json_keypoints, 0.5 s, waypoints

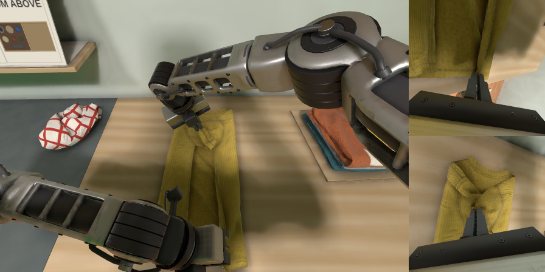R 541 21 845, 29 -27 -92, 32 -88 36, 3. L 200 -33 829, 1 -55 -84, -3 -84 55, 4. Base. Head 0 48. Camera 119 0 1267, 67 0 -74, 0 -100 0
{"right": {"points": [506.2, 53.3, 955.0, 537.8, 30.7, 840.9, 545.0, 10.6, 849.2]}, "left": {"points": [199.0, 32.3, 929.0, 199.3, -43.5, 835.3, 200.0, -23.4, 822.1]}, "base": [0.0, 0.0, 0.000], "head": [-0.001, 0.837]}

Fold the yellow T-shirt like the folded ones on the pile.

{"right": {"points": [478.0, 57.0, 955.2, 503.1, 30.9, 840.2, 510.8, 10.6, 848.9]}, "left": {"points": [164.2, 32.0, 929.2, 163.8, -43.2, 834.9, 164.6, -23.1, 821.9]}, "base": [-0.7, 0.0, 0.000], "head": [-0.002, 0.835]}
